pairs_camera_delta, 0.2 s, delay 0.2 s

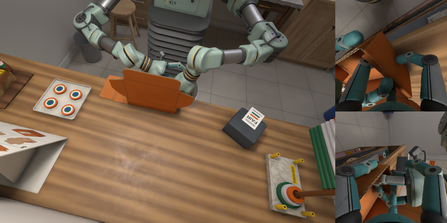R 57 -132 727, 87 36 33, 27 20 -94, 67, tips 0 -42 144, 36 21 145, -31 26 144. L 38 -64 748, -32 47 82, 93 33 17, 5, tips 0 21 132, 3 -1 134, -8 -2 134. Base. Camera 633, 11 -48 -87

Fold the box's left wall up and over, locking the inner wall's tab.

R: position x=+0 y=-12 z=-14 rotation rx=+1.8 ry=-0.1 rz=+0.0 grip=-38 thumb thumb_x=+0 thumb_y=+21 thumb_z=-10 index index_x=-21 index_y=-12 index_z=-11 middle middle_x=+16 middle_y=-17 middle_z=-10 | L: position x=+2 y=+4 z=-2 rotation rx=-0.4 ry=+2.7 rz=-2.7 grip=+5 thumb thumb_x=+0 thumb_y=+3 thumb_z=-1 index index_x=+3 index_y=-1 index_z=+0 middle middle_x=-3 middle_y=-1 middle_z=+0 | base forward=+0 left=+0 turn_left=+0.0
